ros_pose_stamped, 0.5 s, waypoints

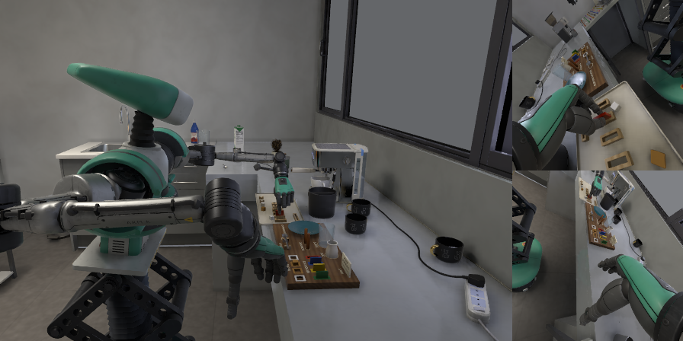R 330 -423 1041, 0 0 -100, 51 86 0, 96, tips 15 -12 123, 21 106 124, 4 106 125, -13 107 122, -28 104 102. L 491 347 889, 0 -7 -100, -3 100 -7, 0, tips 15 -37 125, 17 -55 127, 6 -44 74, -10 -41 66, -21 -39 59. Base. Camera 306 -933 1395, 6 97 -25, 100 -6 1
right_pose: {position: {x: 0.3295, y: -0.4228, z: 1.0414}, orientation: {x: -0.262, y: -0.965, z: 0.001, w: 0.001}}
right_gripper: {position: 0.0960}
right_thumb: {thumb_x: 0.0150, thumb_y: -0.0121, thumb_z: 0.1231}
right_index: {index_x: 0.0211, index_y: 0.1057, index_z: 0.1242}
right_middle: {middle_x: 0.0040, middle_y: 0.1063, middle_z: 0.1253}
right_ring: {ring_x: -0.0125, ring_y: 0.1067, ring_z: 0.1216}
right_little: {little_x: -0.0281, little_y: 0.1044, little_z: 0.1022}
left_pose: {position: {x: 0.4913, y: 0.3467, z: 0.8886}, orientation: {x: -0.016, y: 0.999, z: -0.036, w: 0.001}}
left_gripper: {position: 0.0000}
left_thumb: {thumb_x: 0.0151, thumb_y: -0.0366, thumb_z: 0.1251}
left_index: {index_x: 0.0166, index_y: -0.0552, index_z: 0.1266}
left_middle: {middle_x: 0.0064, middle_y: -0.0441, middle_z: 0.0745}
left_ring: {ring_x: -0.0097, ring_y: -0.0405, ring_z: 0.0663}
left_little: {little_x: -0.0215, little_y: -0.0392, little_z: 0.0594}
base: {forward: 0.0000, left: 0.0000, turn_left: 0.000}

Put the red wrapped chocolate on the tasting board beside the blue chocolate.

right_pose: {position: {x: 0.3297, y: -0.4229, z: 1.0413}, orientation: {x: -0.262, y: -0.965, z: 0.001, w: 0.001}}
right_thumb: {thumb_x: 0.0149, thumb_y: -0.0120, thumb_z: 0.1231}
right_index: {index_x: 0.0211, index_y: 0.1056, index_z: 0.1242}
right_ring: {ring_x: -0.0126, ring_y: 0.1067, ring_z: 0.1216}
left_pose: {position: {x: 0.4915, y: 0.3454, z: 0.9157}, orientation: {x: -0.016, y: 0.999, z: -0.036, w: 0.001}}
left_thumb: {thumb_x: 0.0162, thumb_y: -0.0484, thumb_z: 0.1207}
left_index: {index_x: 0.0183, index_y: -0.0428, index_z: 0.1218}
left_middle: {middle_x: 0.0064, middle_y: -0.0440, middle_z: 0.0691}
left_ring: {ring_x: -0.0096, ring_y: -0.0405, ring_z: 0.0608}
left_little: {little_x: -0.0199, little_y: -0.0393, little_z: 0.0551}
base: {forward: -0.0001, left: 0.0002, turn_left: 0.000}
